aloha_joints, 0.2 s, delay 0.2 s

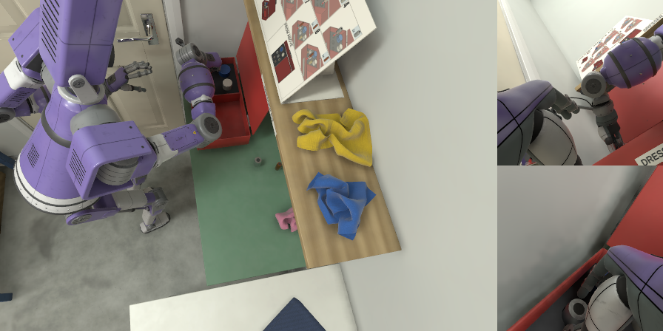R joints 85 -1 -74 80 21 -80 83, 546 159 57, 2 21 -98, 100 -8 0, 23, tips 15 20 124, 15 74 126, 6 43 74, -10 40 66. L joints -34 13 9 129 -5 38 19, 285 200 101, 90 -22 -37, -36 9 -93, 96, tips 15 12 123, 21 -106 124, 4 -106 125, -13 -107 122. Torso joints 419. Base. Camera 122 -566 1113, 28 24 -93, 82 -56 11
[-0.587, 0.218, 0.155, 2.248, -0.092, 0.666, 0.335, 1.00, 0.015, 0.012, 0.123, 0.021, -0.106, 0.124, 0.004, -0.106, 0.125, -0.013, -0.107, 0.122, 1.478, -0.023, -1.298, 1.391, 0.358, -1.398, 1.451, 0.24, 0.015, 0.020, 0.124, 0.015, 0.074, 0.126, 0.006, 0.043, 0.074, -0.010, 0.040, 0.066, 0.419, 0.000, 0.000, 0.000]

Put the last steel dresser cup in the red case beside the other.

[-0.587, 0.218, 0.154, 2.249, -0.093, 0.665, 0.335, 1.00, 0.015, 0.012, 0.123, 0.021, -0.106, 0.124, 0.004, -0.106, 0.125, -0.013, -0.107, 0.122, 1.491, -0.013, -1.281, 1.425, 0.372, -1.430, 1.443, 0.24, 0.015, 0.020, 0.124, 0.015, 0.073, 0.126, 0.006, 0.044, 0.074, -0.010, 0.040, 0.066, 0.419, 0.000, 0.000, 0.000]
